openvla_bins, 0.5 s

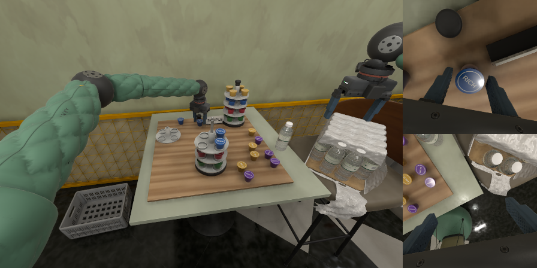R 477 -59 524, 0 81 59, 99 8 -11, 110. L -9 -81 991, 0 81 59, 89 27 -37, 54. Base. Camera 565, 0 -81 -59

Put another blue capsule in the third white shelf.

128 128 128 128 128 128 255 128 128 128 128 128 128 89 128 128 128
